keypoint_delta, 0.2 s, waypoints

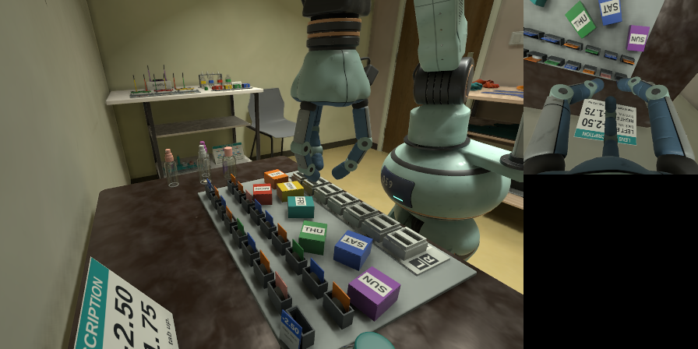R 82 141 344, 0 100 0, 18 0 -98, 24, tips 0 -20 146, 17 10 147, -17 10 147. Base. Camera 376, -1 40 92, 100 3 0

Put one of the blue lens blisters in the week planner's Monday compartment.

R499501500499499504501499495t500500500i500500500m500500500 B500500500
